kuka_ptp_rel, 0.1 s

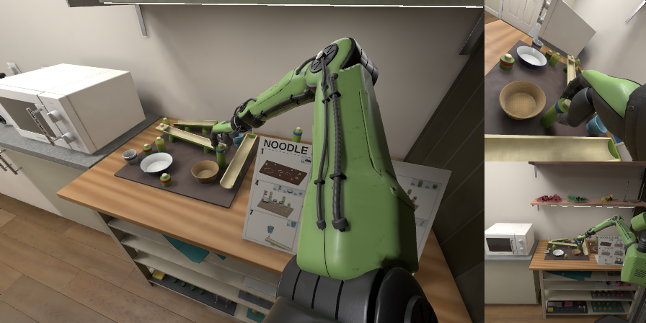R joints -43 123 83 9 122, 579 -486 105, 16 0 -99, 99 4 16, 28, tips 15 24 124, 24 67 125, 6 67 125, -10 41 58. Torso joints 616. Base. Head -49 39. Camera 106 -65 552, 51 -58 -63, -75 -66 0

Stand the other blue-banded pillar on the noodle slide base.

PTP_REL {A1 0.86, A2 0.02, A3 -1.07, A4 2.52, A5 -0.55}
GRIP(13.3)
SET_torso({t1 -2.3})
